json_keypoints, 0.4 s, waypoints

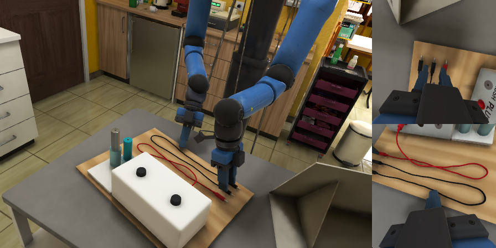R 457 -20 26, 61 18 -77, 28 -96 0, 0. L 551 183 46, 5 25 -97, 98 -19 0, 30. Base. Camera 1124 272 595, -76 -34 -55, -49 86 15
{"right": {"points": [383.2, -41.9, 118.3, 454.2, -10.8, 26.2, 459.7, -30.0, 26.1]}, "left": {"points": [545.4, 153.3, 161.6, 575.9, 178.5, 45.6, 527.0, 188.2, 45.6]}, "base": [0.0, 0.0, 0.000]}

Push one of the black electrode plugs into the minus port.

{"right": {"points": [383.8, -43.6, 113.2, 453.4, -12.8, 19.9, 459.0, -32.5, 19.8]}, "left": {"points": [544.7, 152.9, 140.0, 572.3, 178.4, 23.9, 529.3, 187.2, 24.0]}, "base": [-0.3, 0.7, 0.000]}
